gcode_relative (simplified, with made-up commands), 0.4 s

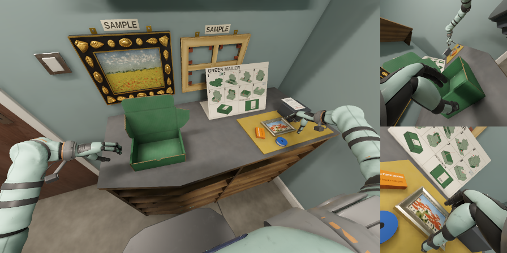R 377 -694 86, 13 -1 -99, 99 -1 13, 58, tips 13 -9 104, 13 87 105, 5 37 63. L 436 175 114, 5 -44 -90, -9 89 -44, 44, tips 13 -11 105, 18 -67 105, 4 -68 105. Base. Head -18 44. Camera 107 -27 567, 64 -22 -74, -31 -95 2

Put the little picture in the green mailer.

T1 G91 G1 X1.3 Y-0.8 Z-15.8 A0.0 B0.0 C0.0 S31.4
T1 M100 (thumb) 0.1 13.5 -13.0
T1 M100 (index) 0.1 -16.5 -13.4
T2 G91 G1 X0.0 Y0.0 Z0.0 A0.0 B0.0 C0.0 S44.3
